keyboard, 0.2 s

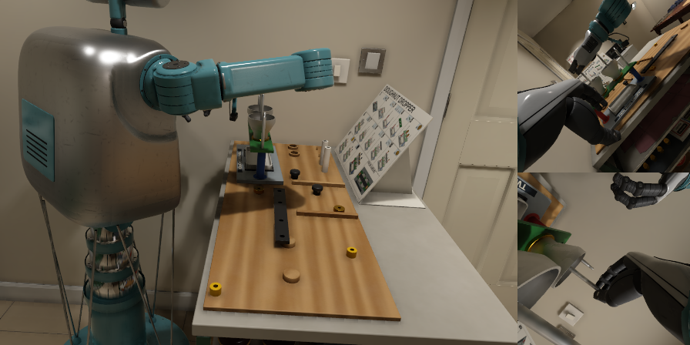R 22 277 1282, 85 10 52, -52 2 85, 3, tips 15 37 124, 21 56 125, 4 56 125. L -181 391 1314, 41 91 -11, -88 42 23, 54, tips 15 -12 125, 21 -81 126, 4 -82 125. Base. Camera 532, 3 41 91, 100 -7 0

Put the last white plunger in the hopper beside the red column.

R> f4 x3
